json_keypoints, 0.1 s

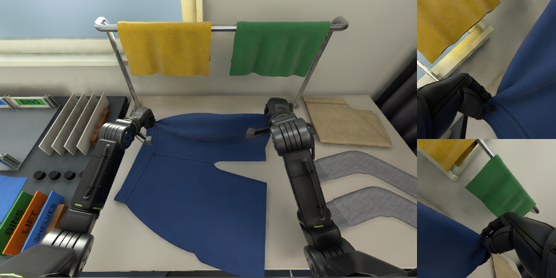R 537 -185 968, 46 -8 -88, 87 -14 47, 0, tips 13 43 101, 20 48 106, 3 44 105, -10 39 102, -23 41 92. L 617 214 852, 43 -9 -90, -88 17 -44, 1, tips 13 -28 105, 19 -42 105, 2 -40 107, -10 -38 102, -24 -74 92. Base. Head 0 53. Camera 128 0 1392, 60 0 -80, 0 -100 0
{"right": {"points": [481.6, -175.6, 1073.6, 528.4, -183.4, 962.9, 545.8, -186.2, 972.3], "thumb": [13.4, 42.8, 100.9], "index": [20.0, 47.8, 106.1], "middle": [3.3, 43.6, 104.6], "ring": [-10.5, 39.4, 102.1], "little": [-23.3, 40.7, 92.2]}, "left": {"points": [565.8, 224.8, 959.9, 608.0, 216.0, 847.4, 626.2, 212.4, 856.5], "thumb": [13.4, -27.7, 104.8], "index": [18.7, -41.9, 105.5], "middle": [2.0, -40.2, 106.6], "ring": [-10.5, -38.2, 102.4], "little": [-23.5, -74.0, 92.1]}, "base": [0.0, 0.0, 0.000], "head": [-0.001, 0.921]}

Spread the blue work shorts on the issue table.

{"right": {"points": [483.4, -176.3, 1072.6, 530.3, -184.0, 961.9, 547.7, -186.8, 971.3], "thumb": [16.8, 62.5, 88.8], "index": [16.2, 28.1, 96.9], "middle": [4.1, 35.2, 100.5], "little": [-23.2, 40.7, 92.2]}, "left": {"points": [567.5, 224.4, 958.9, 610.0, 215.7, 846.5, 627.7, 212.2, 855.3], "thumb": [17.2, -61.1, 87.6], "index": [14.6, -21.4, 95.3], "middle": [4.8, -29.0, 100.2], "ring": [-10.3, -38.8, 102.6], "little": [-23.3, -75.0, 91.4]}, "base": [-11.8, 2.2, 0.000]}
